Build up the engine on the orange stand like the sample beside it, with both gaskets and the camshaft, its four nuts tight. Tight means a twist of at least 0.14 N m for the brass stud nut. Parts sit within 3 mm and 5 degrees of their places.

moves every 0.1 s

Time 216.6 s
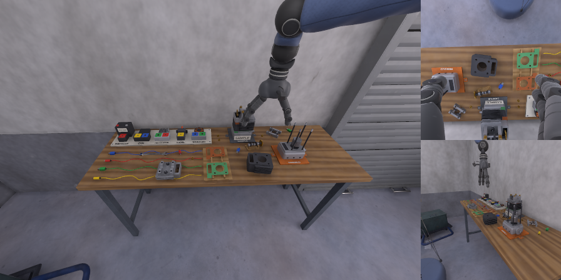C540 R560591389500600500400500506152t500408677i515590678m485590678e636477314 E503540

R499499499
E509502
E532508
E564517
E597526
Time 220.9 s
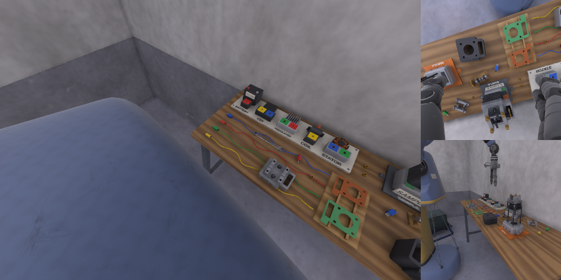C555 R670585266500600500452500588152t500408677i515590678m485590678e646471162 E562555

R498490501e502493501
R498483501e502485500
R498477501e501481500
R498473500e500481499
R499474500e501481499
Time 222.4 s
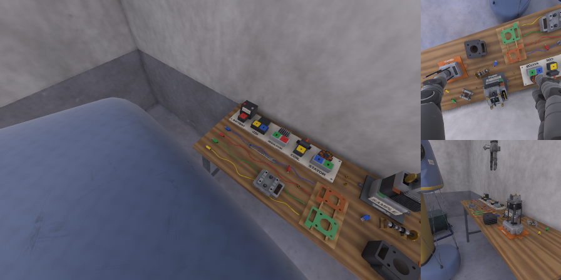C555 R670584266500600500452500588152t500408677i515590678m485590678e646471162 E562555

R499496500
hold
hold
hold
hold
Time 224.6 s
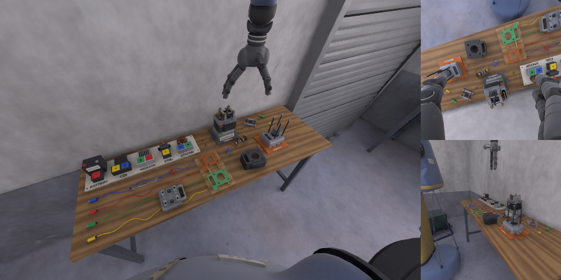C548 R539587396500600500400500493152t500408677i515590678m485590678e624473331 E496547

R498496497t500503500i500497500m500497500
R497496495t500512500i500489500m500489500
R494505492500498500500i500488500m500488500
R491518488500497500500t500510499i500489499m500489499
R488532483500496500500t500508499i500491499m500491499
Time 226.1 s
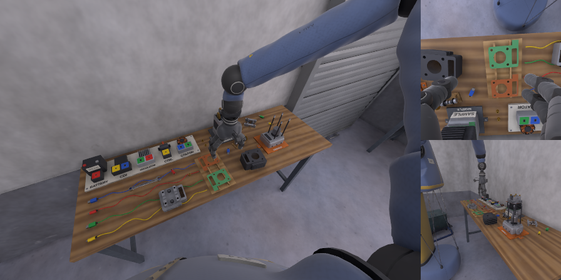C548 R521650369500600499405500469120t500428677i515570678m485570678e610504357 E496547

R485554478501494501500e481540522
R486555478500494500500e481542521
R487553479500494500500e481544519
R489548482500495501500e482541515
R490539486501496501500e488535511
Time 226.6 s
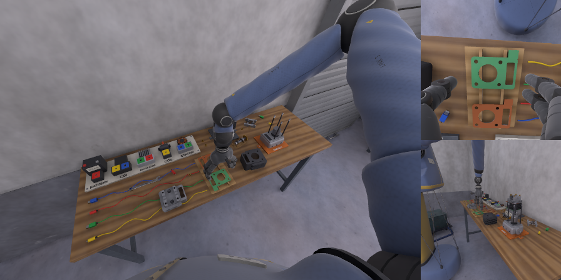C548 R514682358500600499409499458122t500427677i515571678m485571678e598526368 E496547

R494529490e501537506
R498517495500498500500e510534502
R500507498500499500500e512522499
R499502499e507509499
Re502502500
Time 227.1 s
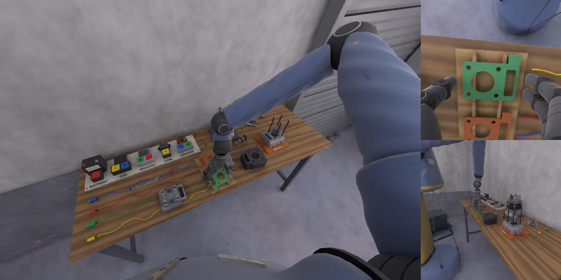C548 R513689356500600499410499456122t500427677i515571678m485571678e598538369 E496547

hold
hold
R499501500
R499503501e507510499
R499504501e507513499
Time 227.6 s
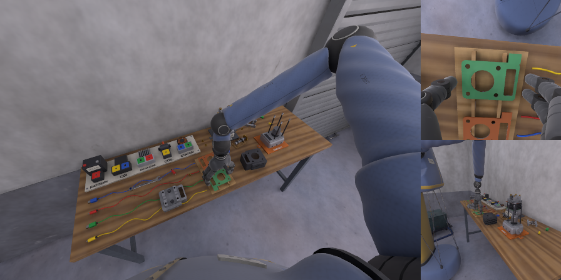C548 R513691356500600499410499456122t500427677i515571678m485571678e599540370 E496547

R499504501e507512499
R498504500e507512499
R499505499e507512499
R499504499e507510499
R499504499
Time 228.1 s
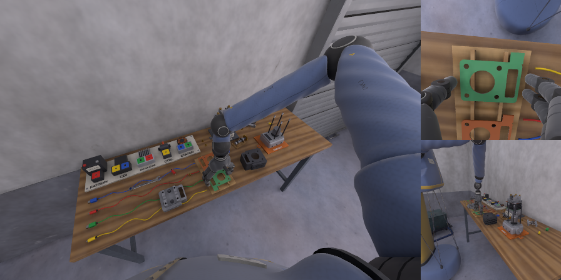C548 R512694357499600499410499456122t500427677i515571678m485571678e601546370 E496547

R500505499
R499504499
R499504499
R499505499
R499503499
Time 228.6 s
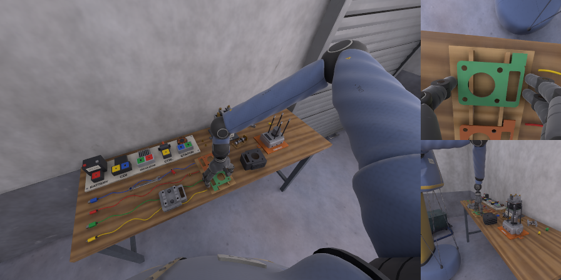C548 R512696357500600500410500456122t500427677i515571678m485571678e600549370 E496547

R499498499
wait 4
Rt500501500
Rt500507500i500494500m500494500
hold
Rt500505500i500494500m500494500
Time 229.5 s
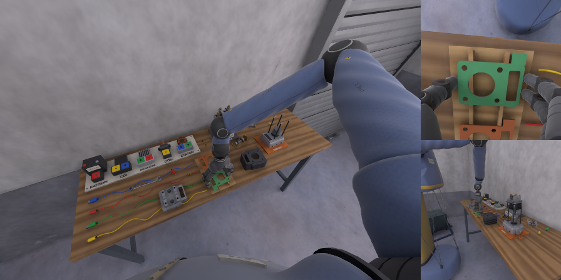C548 R512696357500600500410500456117t500429676i515568677m485568677e600549370 E496547

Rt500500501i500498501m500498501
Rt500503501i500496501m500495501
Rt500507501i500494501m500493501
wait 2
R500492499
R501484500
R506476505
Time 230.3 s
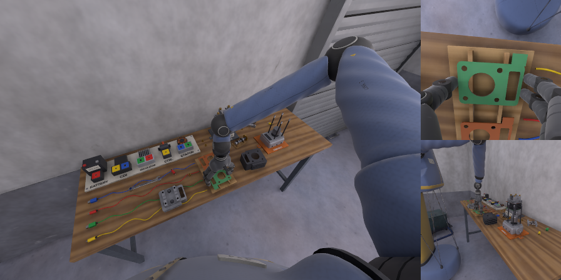C548 R513693357500600500410499456115t500430677i515568678m485566678e602547369 E496547

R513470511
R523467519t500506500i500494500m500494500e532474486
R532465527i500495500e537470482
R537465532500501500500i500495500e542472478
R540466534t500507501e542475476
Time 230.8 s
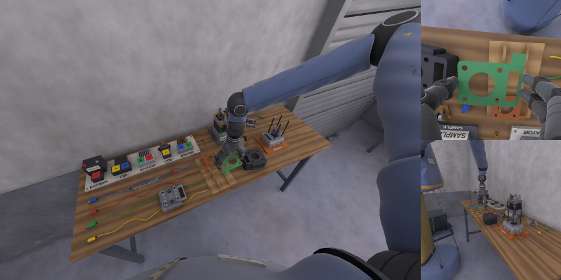C548 R529674371499600500410499457110t500432677i515564678m485564678e619532361 E496547

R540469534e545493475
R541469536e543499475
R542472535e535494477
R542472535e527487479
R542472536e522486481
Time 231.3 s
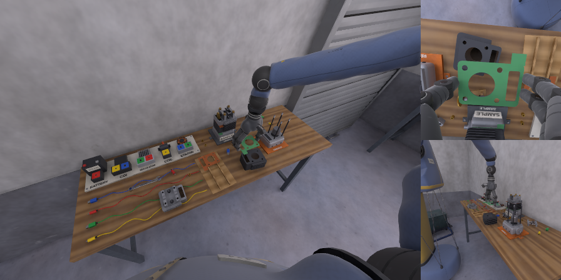C548 R550659389499600500410499457110t500432677i515564678m485564678e639526347 E496547

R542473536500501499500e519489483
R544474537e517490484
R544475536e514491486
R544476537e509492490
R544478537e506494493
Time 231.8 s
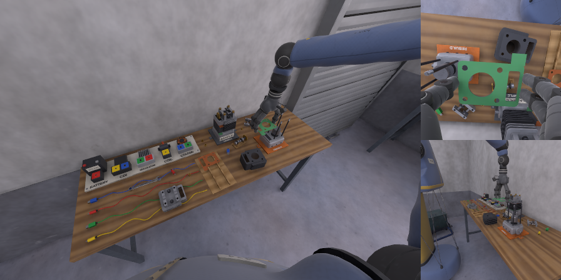C548 R577645412498600499410498457110t500432677i515564678m485564678e648520339 E496547

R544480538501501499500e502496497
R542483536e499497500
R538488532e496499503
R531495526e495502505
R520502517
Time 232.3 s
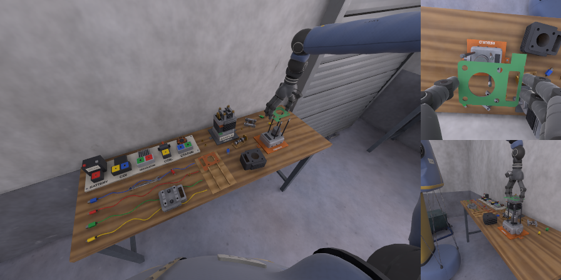C548 R598639430498600499409498458110t500432677i515564678m485564678e648518338 E496547

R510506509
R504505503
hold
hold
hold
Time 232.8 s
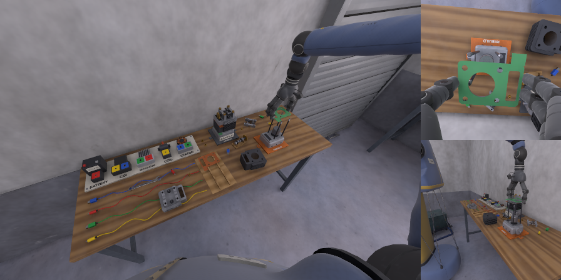C548 R600641432499600500409499458110t500432677i515564678m485564678e647519339 E496547

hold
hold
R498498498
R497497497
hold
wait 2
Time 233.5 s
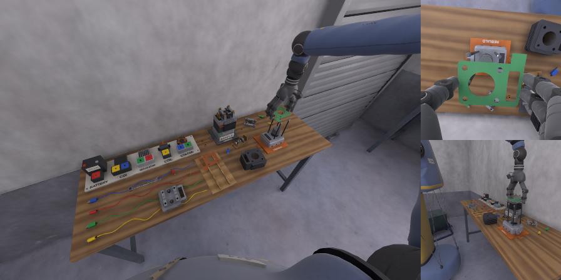C548 R600641431499600500409499458110t500432677i515564678m485564678e647519339 E496547

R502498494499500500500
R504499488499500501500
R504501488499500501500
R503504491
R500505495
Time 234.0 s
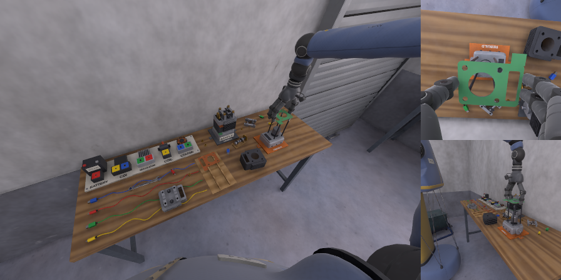C548 R602643427498600498409498458110t500432677i515564678m485564678e650520336 E496547

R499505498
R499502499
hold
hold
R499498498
